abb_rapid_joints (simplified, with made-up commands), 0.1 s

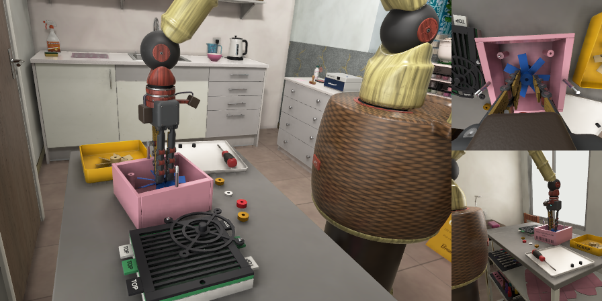R joints -13 30 39 75 1 35 -20, 628 147 89, 0 1 -100, 54 -84 -1, 29. Torso joints 368. Camera 510 848 434, -4 -93 -37, -100 2 7
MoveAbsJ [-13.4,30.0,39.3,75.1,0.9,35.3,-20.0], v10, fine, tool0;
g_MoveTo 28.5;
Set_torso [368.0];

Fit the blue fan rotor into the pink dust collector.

MoveAbsJ [-13.5,30.5,39.5,74.9,0.6,34.9,-19.8], v40, fine, tool0;
g_MoveTo 25.1;
